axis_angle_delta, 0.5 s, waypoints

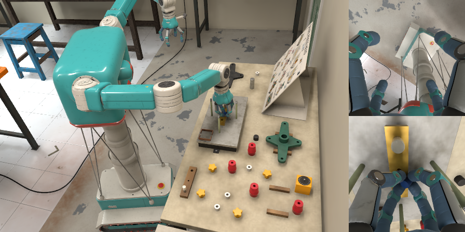R 564 -155 77, 10 -4 -99, 46 -88 8, 9, tips 0 -11 122, 11 0 123, 0 11 122, -11 0 123. L 340 318 213, -1 0 -100, 95 -33 -1, 95, tips 0 54 123, 54 0 123, 0 -54 123, -54 0 123. Base. Camera 458 -1177 983, -9 75 -66, 99 1 -13

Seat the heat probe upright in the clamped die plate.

right position: -0.1 0.2 5.5; rotation: 0.23 0.49 -0.84 12.8; gripper: 0.0; thumb: 0.0 0.9 -0.5; index: -1.7 0.0 -1.0; middle: 0.0 -1.4 -0.8; ring: 1.6 0.0 -0.9
left position: 0.1 0.0 0.0; gripper: 9.5; thumb: 0.0 0.0 0.0; index: 0.0 0.0 0.0; middle: 0.0 0.0 0.0; ring: 0.0 0.0 0.0
base: 0.0 0.0 0.0
